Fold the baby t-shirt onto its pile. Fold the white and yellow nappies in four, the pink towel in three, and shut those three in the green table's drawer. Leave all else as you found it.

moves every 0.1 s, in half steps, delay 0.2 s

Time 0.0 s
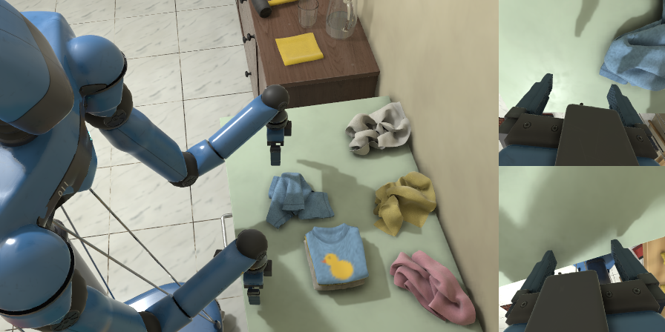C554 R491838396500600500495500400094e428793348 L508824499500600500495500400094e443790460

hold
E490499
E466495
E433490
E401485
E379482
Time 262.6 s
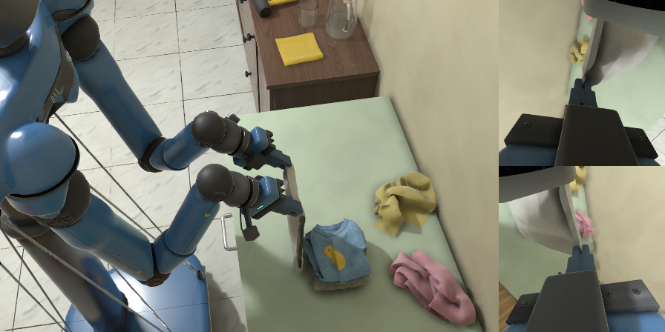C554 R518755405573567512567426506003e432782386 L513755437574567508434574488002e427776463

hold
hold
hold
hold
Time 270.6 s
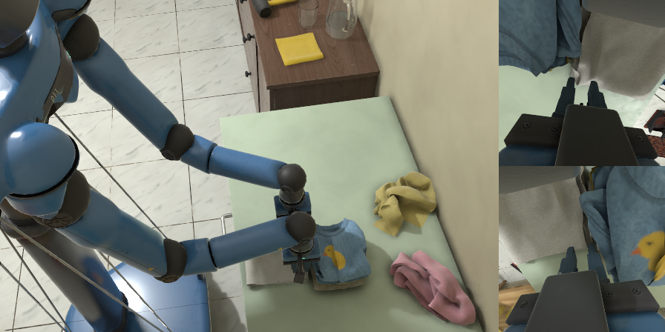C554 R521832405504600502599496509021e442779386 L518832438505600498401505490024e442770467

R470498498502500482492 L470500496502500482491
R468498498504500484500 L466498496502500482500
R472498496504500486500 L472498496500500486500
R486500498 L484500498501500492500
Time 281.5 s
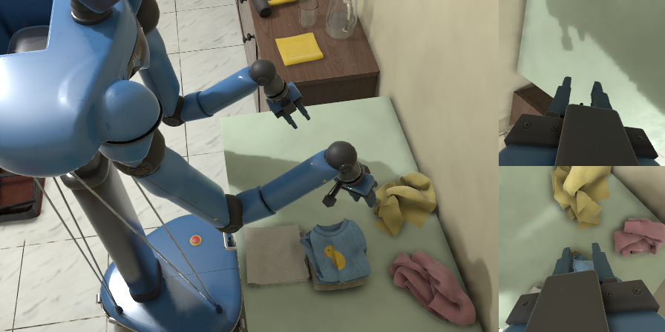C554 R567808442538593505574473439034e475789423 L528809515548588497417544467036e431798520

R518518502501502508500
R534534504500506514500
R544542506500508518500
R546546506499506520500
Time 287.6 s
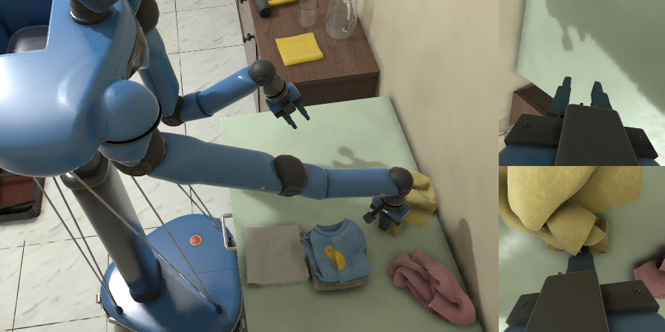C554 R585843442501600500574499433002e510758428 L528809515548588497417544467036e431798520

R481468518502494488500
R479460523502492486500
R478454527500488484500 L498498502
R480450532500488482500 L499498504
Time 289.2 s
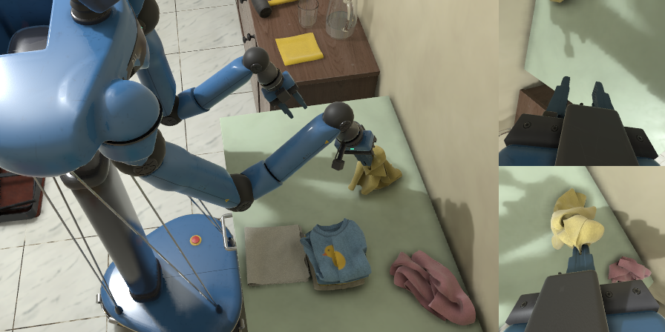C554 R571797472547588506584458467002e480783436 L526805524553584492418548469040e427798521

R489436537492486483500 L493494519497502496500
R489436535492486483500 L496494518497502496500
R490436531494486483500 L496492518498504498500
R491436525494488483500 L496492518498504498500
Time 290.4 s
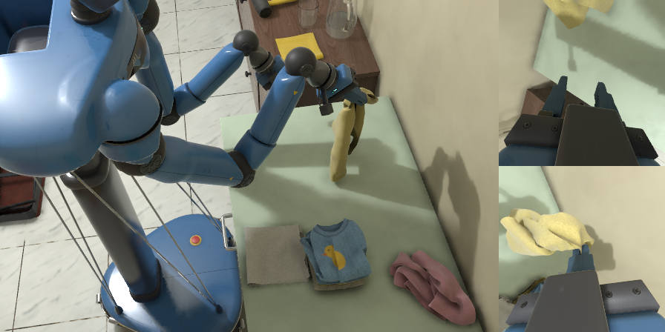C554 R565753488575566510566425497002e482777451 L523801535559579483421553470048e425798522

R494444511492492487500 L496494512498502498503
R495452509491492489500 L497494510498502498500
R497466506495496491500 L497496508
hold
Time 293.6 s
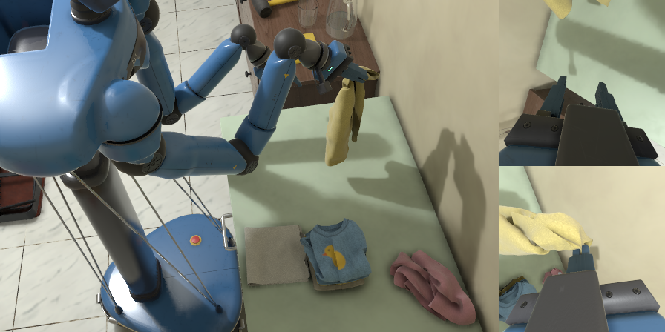C554 R564739491581557510557418507002e483773456 L522799538560577480421554470051e425798522

hold
hold
hold
hold
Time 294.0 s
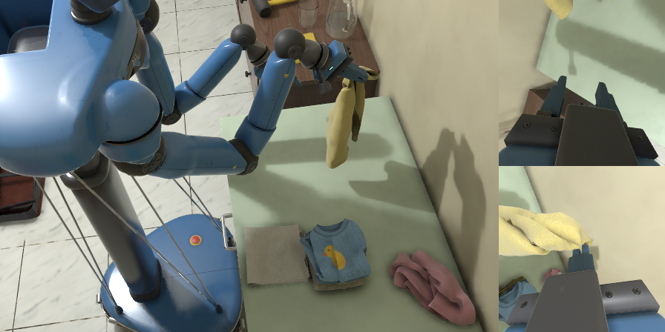C554 R564739491581557510557418507002e483773456 L522799538560577480421554470051e425798522

hold
hold
hold
hold
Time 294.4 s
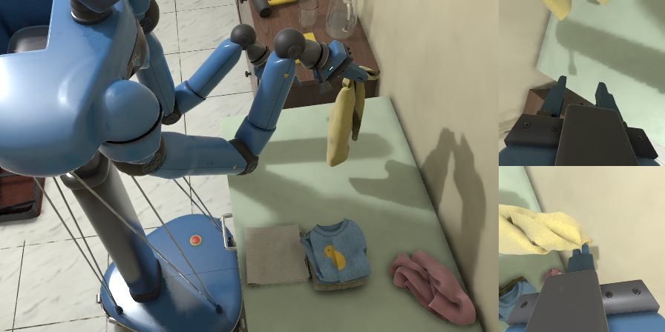C554 R564739491581557510557418507002e483773456 L522799538560577480421554470051e425798522

hold
hold
hold
hold
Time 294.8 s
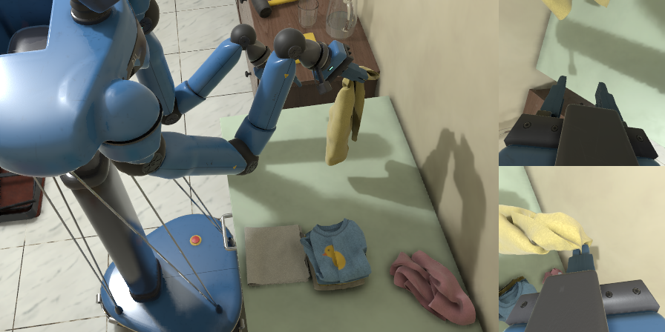C554 R564739491581557510557418507002e483773456 L522799538560577480421554470051e425798522

hold
hold
hold
hold
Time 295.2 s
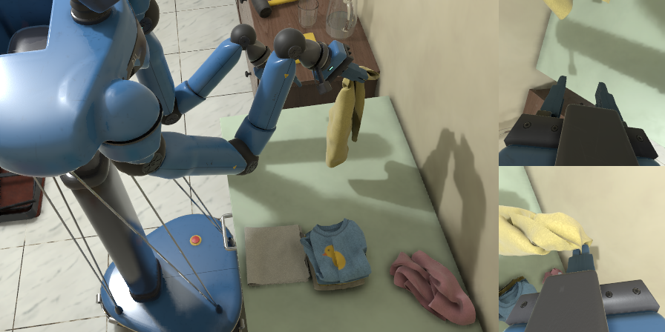C554 R564739491581557510557418507002e483773456 L522799538560577480421554470051e425798522

hold
R513504520500498498500
R531508538501498496500
R540512550501500494500
R540512550501500494500
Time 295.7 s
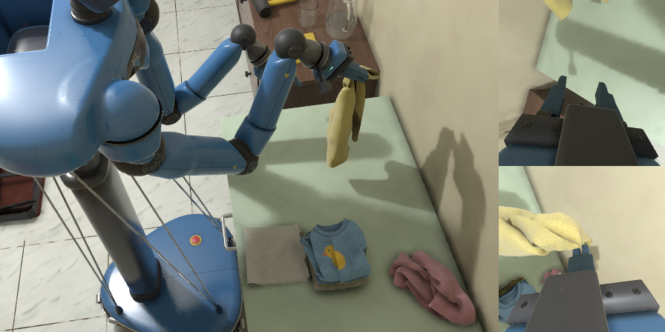C554 R565739492581557511557418507002e484772456 L522799538560577480421554470051e425798522

R531516542501500494500
R520520533
R503536521500500502500
R491552509499500508500
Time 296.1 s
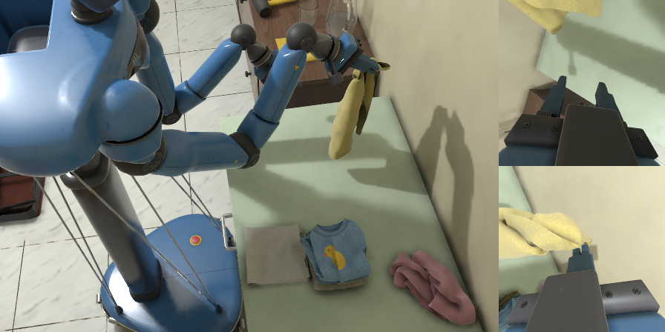C554 R574743503584554511553416507002e484770459 L522799538560577480421554470051e425798522

R484566502498500512500
R478572499498500514500
R472564496498500514500
R467554492498500514500
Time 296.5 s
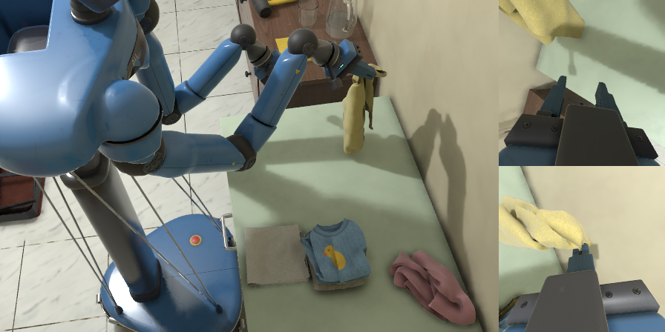C554 R572754505581558510558419507002e482772458 L522799538560577480421554470051e425798522

R460548485498500514500
R454544480498500512500
R451542477498500512500
R449542475498500512500
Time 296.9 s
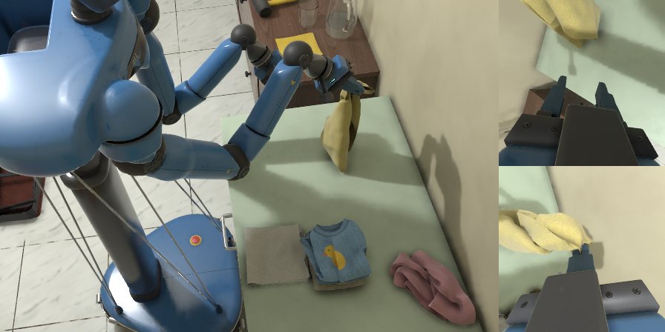C554 R564768503574567509566426508002e475779453 L522799538560577480421554470051e426798522

R449542475498500512500
R449544475498500512500
R451542477498500512500
R453542478498500512500
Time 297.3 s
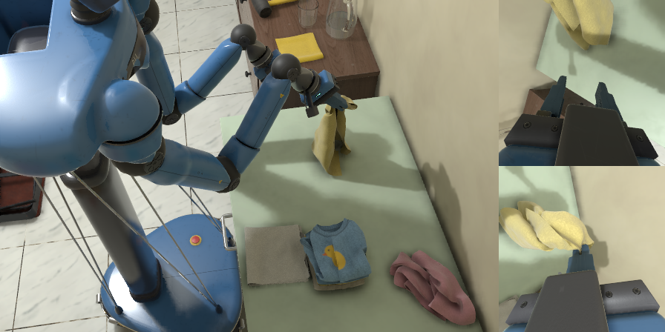C554 R554776498569572509572431509002e470784449 L522799538560577480421554470051e426798522

R455542476499500510500
R455542476499500510500
R455542476498500512500
R453542476498500512500
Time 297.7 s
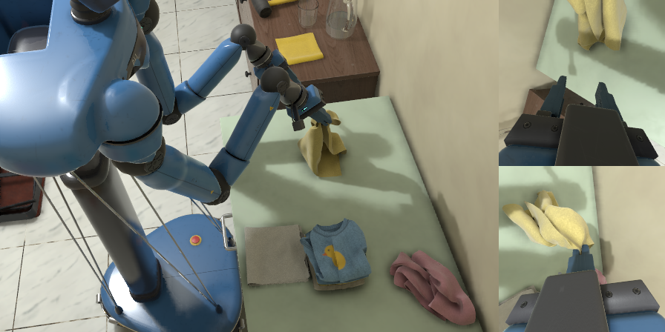C554 R542787492562578508578438510002e461790441 L522799538560577480421554470051e426798522

R453542476498500512500
R453542476496500512500
R451544475498500512500
R451544473498500512500
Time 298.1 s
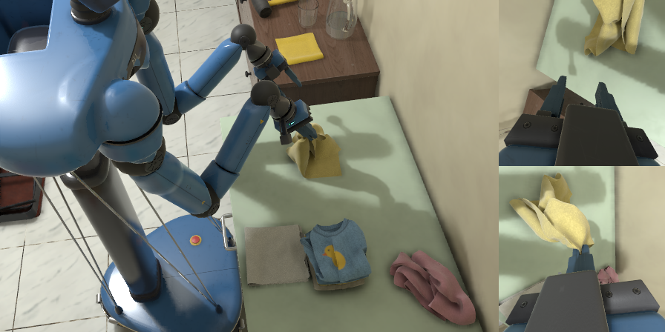C554 R532796487555583507583445510002e455794434 L522799538560577480421554470051e426798522

R451544471498500512500
R449546471498500514500
R447548471498500514500
R445550471498500516500
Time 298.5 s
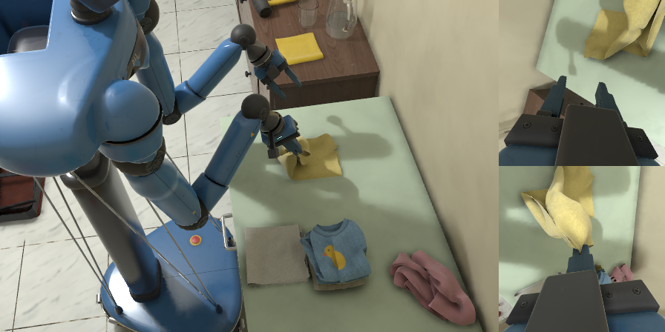C554 R522805482548587506587451511002e449796428 L522799538560577480421554470051e426798522

R446550469498500516500
R446548469498500516500
R445546471498500516500
R447546471498500516500
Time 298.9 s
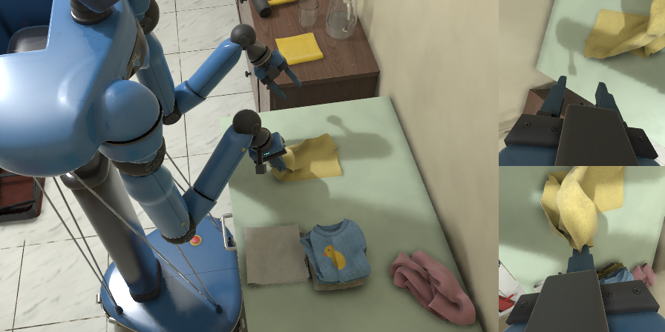C554 R510816475538592505591461512002e441798419 L522799538560577480421554470051e426798522

R447546471498500518500
R445546471498500518500
R445546473498500518500
R445544473498500518500
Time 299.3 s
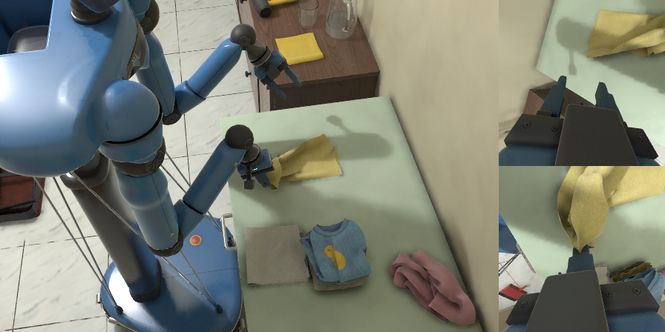C554 R497827468525597503596474512002e431798409 L522799538560577480421554470051e426798522

R451538475498500518500
R460532481498500516500
R477518489
hold
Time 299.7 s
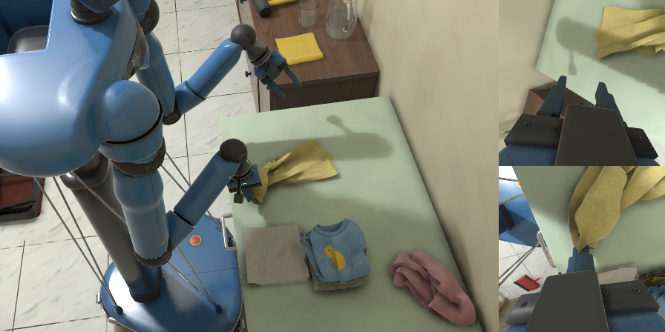C554 R487835463514599502598486512002e427797404 L522799538560577480421554470051e426798522

R500500500
hold
hold
hold
R500502500500500502512
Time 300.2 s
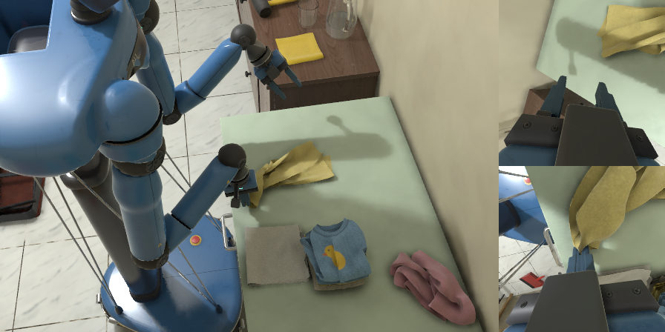C554 R484838461511599501599489512002e426797402 L522799538560577480421554470051e425798522

R500506500500500502528
R500508500500500502500
R500506500500500502540
R500504500500500502540
R500502500500500502533
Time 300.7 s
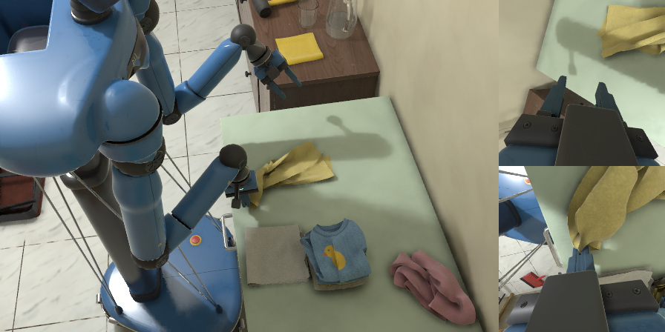C554 R484839461509600501599490512002e426797403 L522799538560577480421554470051e425798522

hold
hold
hold
R500496500500500498500
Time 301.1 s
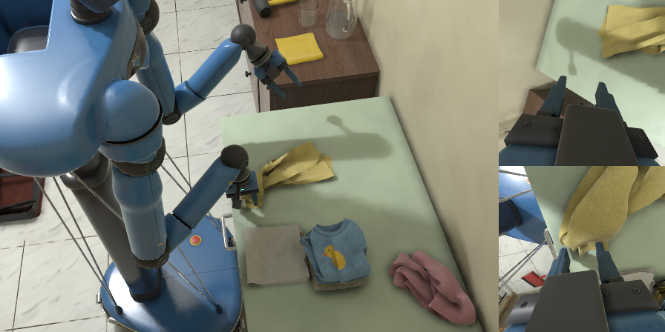C554 R484840461508600501599492513045e426797403 L522799538560577480421554470051e425798522

R502478500501498492500
R504458501502496484500
R506444501503496480500
R510442501501494480500
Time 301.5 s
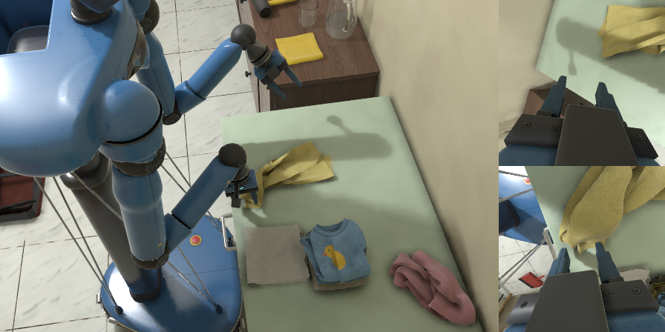C554 R485835462514599502598485514045e426797402 L522799538560577480421554470051e425798522

R519452509500492484500
R532466518499492490497
R550474533497490492500
R565478545497486494496
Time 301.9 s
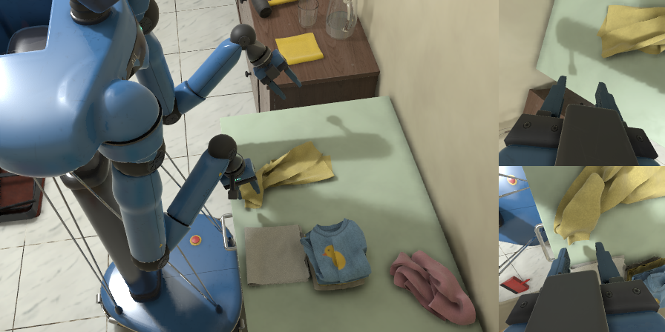C554 R488825463526597504595474518045e426797401 L522799538560577480421554470051e425798522

R575480554497484496500
R579482557497486496500
R577486557497486496500
R571492554496486497500
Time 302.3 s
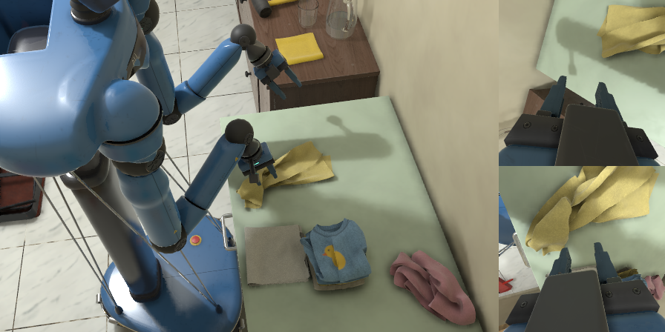C554 R503821473529596504591471529041e436798414 L522799538560577480421554470051e425798522

R566498551496488499500
R562504551496488503497
R558510550497488508500
R558514552496490512500
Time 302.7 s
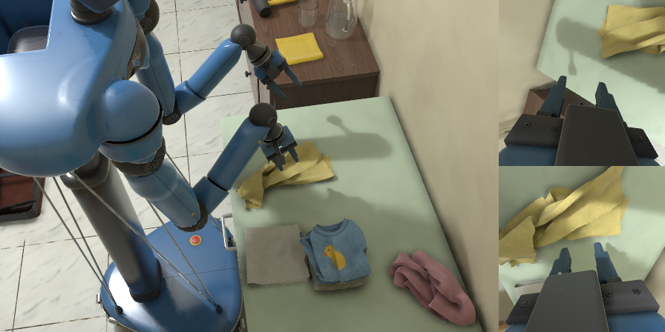C554 R520820486528596503588473540041e452795431 L522799538560577480421554470051e425798522

R556518550496490516500
R554520550496490518500
R550520547498490516500
R547518545498490516500
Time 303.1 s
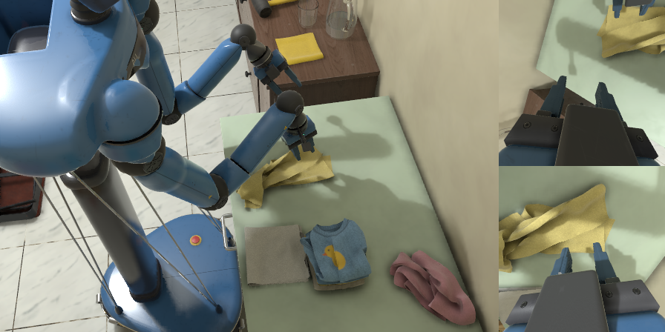C554 R531823496519598502587483546038e463790440 L522799538560577480421554470051e425798522

R541516540498490514500
R534512533498490512500
R518506517
R505500505
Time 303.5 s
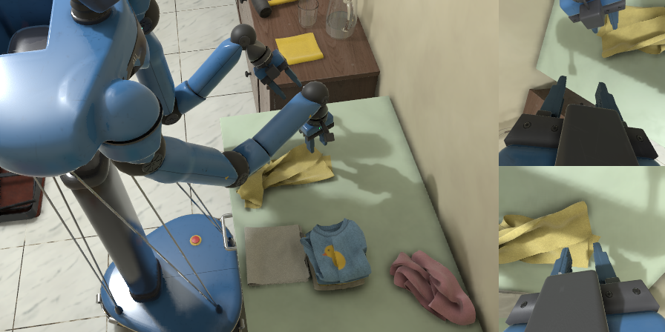C554 R541827505507600501584494553038e477780451 L522799538560577480421554470051e425798522

hold
hold
hold
R500502500500512500500
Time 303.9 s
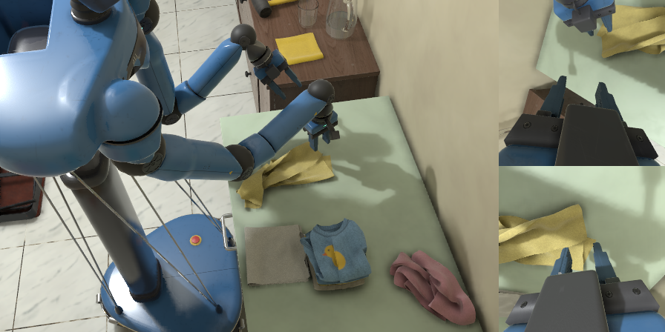C554 R542828507505600501584495555038e480776453 L522799538560577480421554470051e425798522

R500504500500526500500
R498504500502532500500
R498502500502534500500
R498504500500534500500
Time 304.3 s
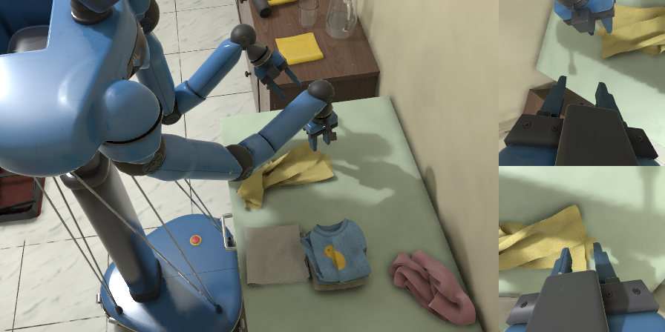C554 R543828507505600500590495544038e480776453 L522799538560577480421554470051e425798522

R498504500500532500500
R498504500500532500500
R498504500500532500500
R498504500502532500500
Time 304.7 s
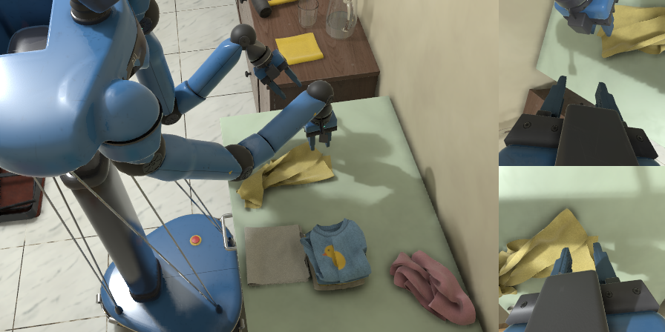C554 R542829507505600499598495519038e480776454 L522799538560577480421554470051e425798522

R498504498502532498500
R498506498500532498500
R498506500500532500500
R498506500500532500500
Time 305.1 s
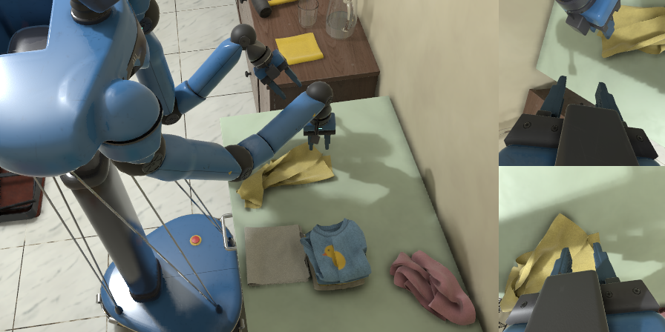C554 R542830507506600499600494495038e480777453 L522799538560577480421554470051e425798522

R500506500500530500500
R500508500500528498500
R500508500500528498500
R498510500500528500500
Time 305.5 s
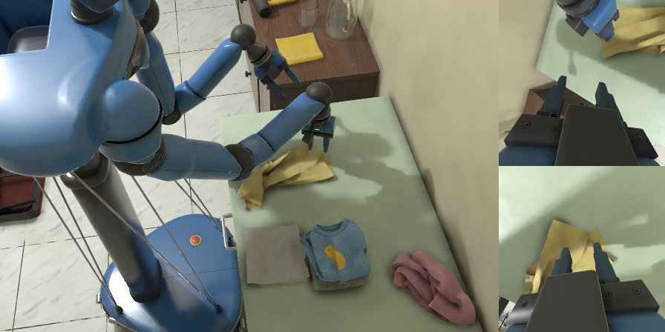C554 R542832507505600498596494471038e480776454 L522799538560577480421554470051e425798522

R498512500500526500500
R500516500500526498500
R500518500498526498500
R500514502498524498500
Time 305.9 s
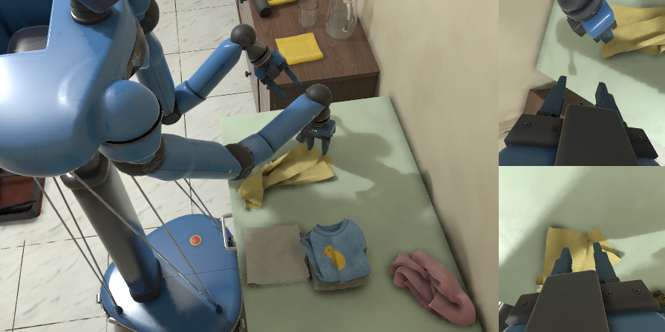C554 R541835507506600496587493452038e480776454 L522799538560577480421554470051e425798522

R500512502500522498500
R500508500500514498500
hold
hold
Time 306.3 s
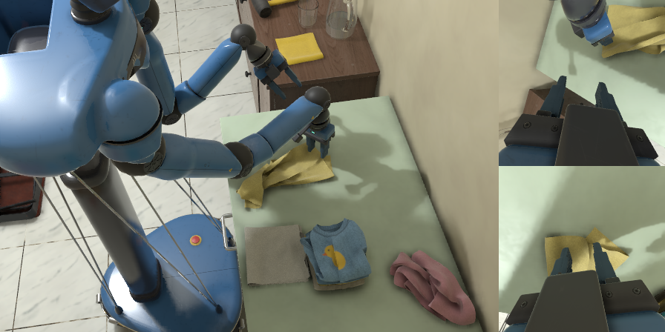C554 R542838507506600495577492437038e480776455 L522799538560577480421554470051e425798522

hold
R500508500
R502516500
R504518501
R504518501
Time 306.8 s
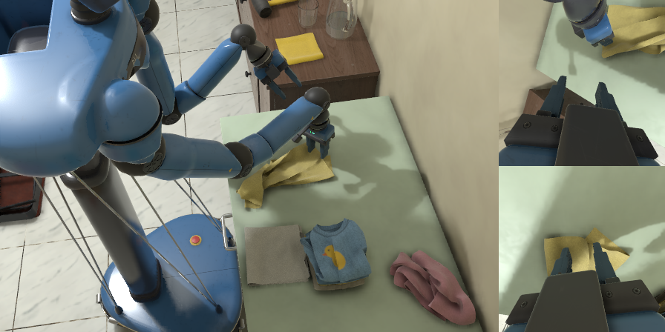C554 R542840507506600494577492437038e480775455 L522799538560577480421554470051e425798522

R502516500
R500510500500500500496
R498504500
R496506499500500500490
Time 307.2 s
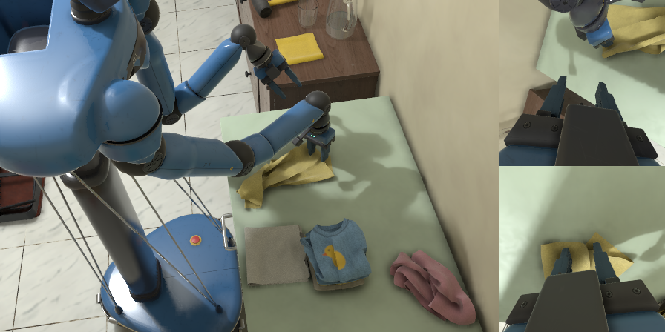C554 R542843507506600495577492437038e481774456 L522799538560577480421554470051e425798522

R496506501
R496506503500500500490
R493506505
R492504503500500500491
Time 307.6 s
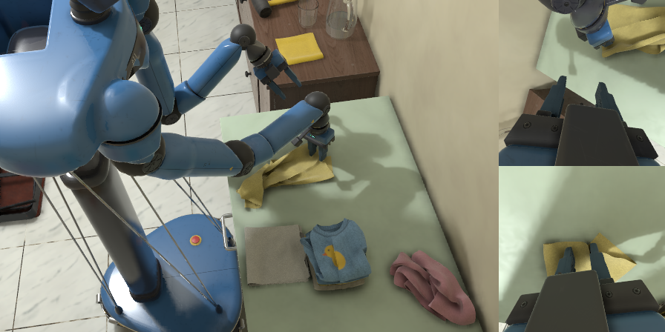C554 R542843507506600495577492437028e480775456 L522799538560577480421554470051e425798522

R489504505
R491504505498500500496
R491504505
R492508503
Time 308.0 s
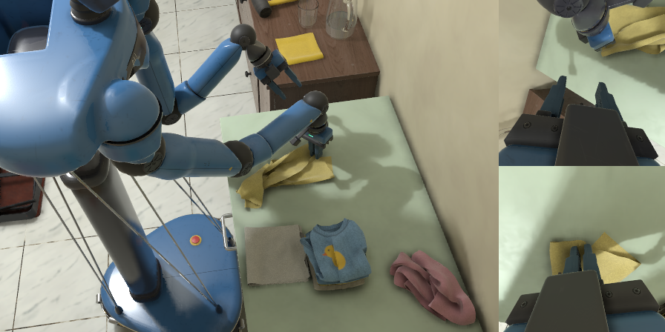C554 R540843509507600495577492437007e480775456 L522799538560577480421554470051e426798522

R494504503500500500495
hold
hold
hold
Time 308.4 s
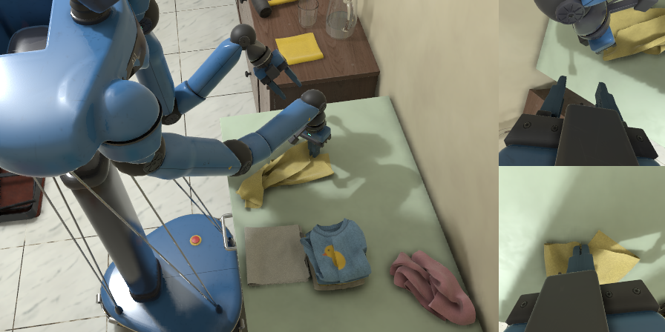C554 R539843509507600495577491437002e479775457 L522799538560577480421554470051e425798522

hold
R499486494502504498500 L502500500500502500500
R500466488503506496500 L502502500502502502497
R504452486503506494500 L502502500
R504448484503506492500 L504502501502500502500
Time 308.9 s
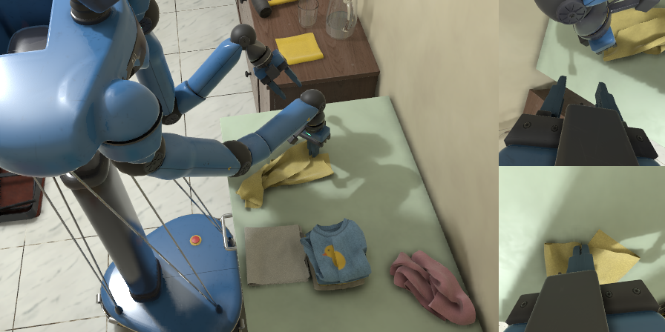C554 R539841509508600496576491435002e477777455 L522799538560577479421554470051e426798523

R505448480505508493500 L504504501501502504500
R505450478505510493500 L504506499501502504500
R508452473505510493500 L508506499503502504500
R508452467505512491500 L512508498503502506497
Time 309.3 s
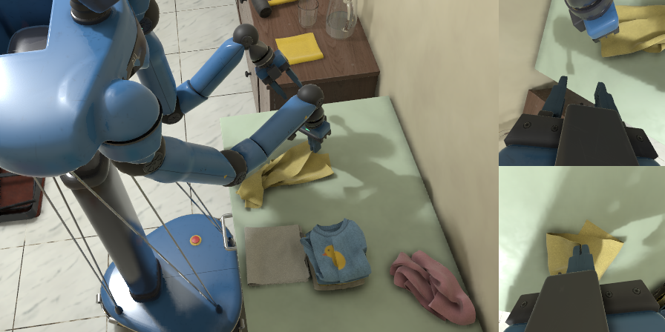C554 R540831505513599498572490432002e475780451 L523800538558579480420552471048e427798523

R509452461508516489500 L517512492505504511500
R510452453510518489500 L520516487508506513500
R511456449511520489500 L522516485510508513500
R511458447513520490500 L525518481510508513497
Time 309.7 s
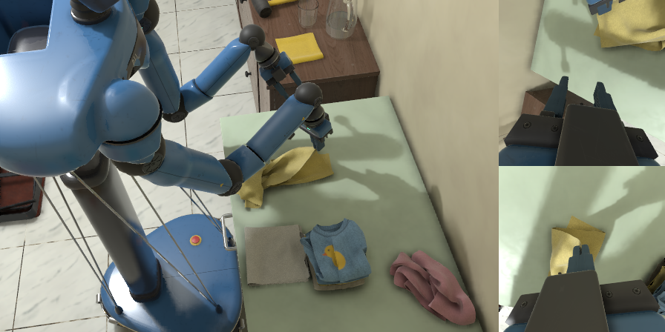C554 R541820498520598502564488424002e472784446 L525802537553582481416548475045e432797525

R513462447513520492500 L527520479510508513500
R513470447511520493500 L525520479508506515500
R511476447511518493500 L526520475508506515500
R511478449513518494500 L528522469508506513500
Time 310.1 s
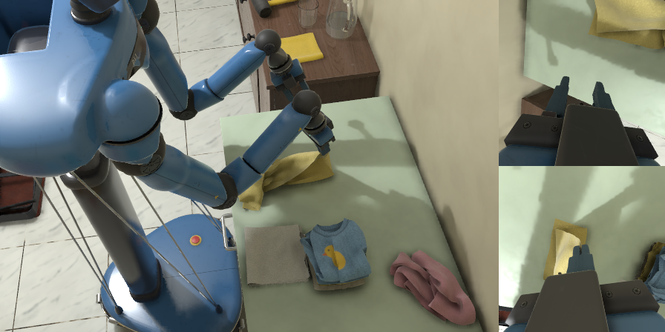C554 R544810485529595508550493414002e469789437 L532807533542590485410540484042e442796525

R511480447515518494500 L529524464508506513500
R514482443515518494500 L530526458508506515497
R513484445513518496500 L530528454508506515500
R513486451512516498500 L531528452508506515500
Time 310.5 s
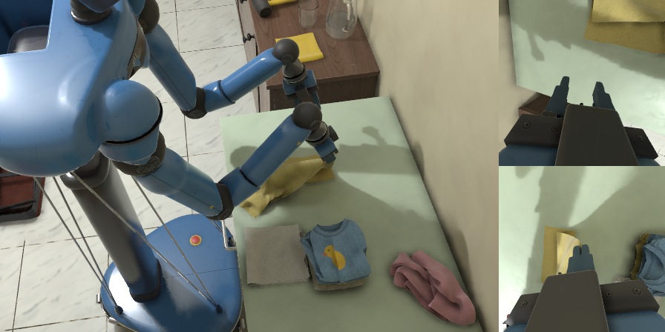C554 R547806474535593514538500407002e466791430 L538812525531595489405530491042e451793524

R509490461510514497500 L526530453508504515500
R506494469506512499500 L522530457508504515500
R503498476504508501500 L519532460508504515500
R502500484502504500500 L517534464506502515500
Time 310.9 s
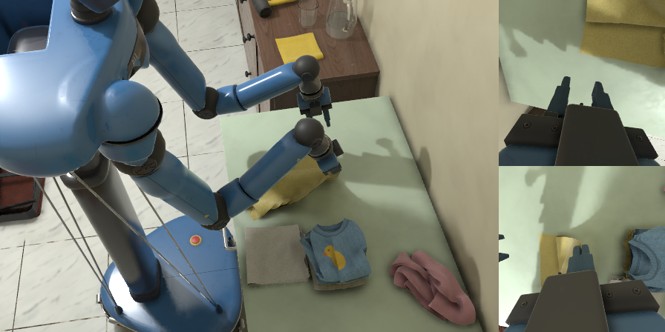C554 R549803464538591518528507404002e465792427 L544818516520598494402520495039e458791521

R502500488502504500500 L512532467506502515500
R501498492502504500500 L510528473507502511500
R501498496 L506516485503502506500
hold
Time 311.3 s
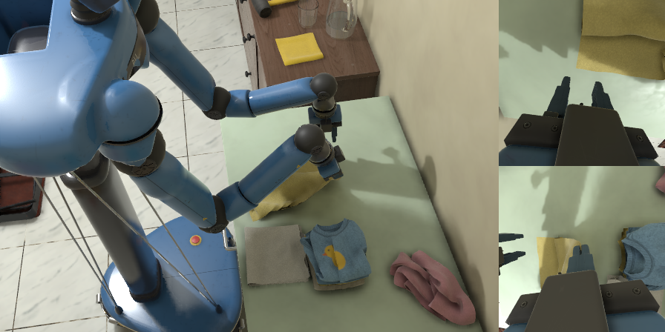C554 R550803460539590518523509403002e464793425 L547826508508600499400508498039e466787516

hold
hold
L500500500
hold
